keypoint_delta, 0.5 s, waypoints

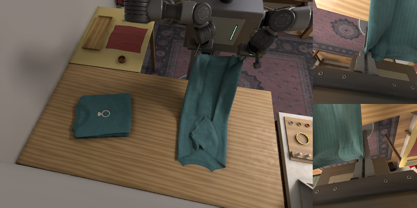R 197 709 665, 7 93 36, -98 0 19, 4. L 424 709 622, 7 93 36, -98 0 18, 5. Base. Camera 1016, -2 89 46, 100 3 0

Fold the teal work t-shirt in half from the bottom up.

R500453497495499504503499502 L500452498495500502504500500 B500500500
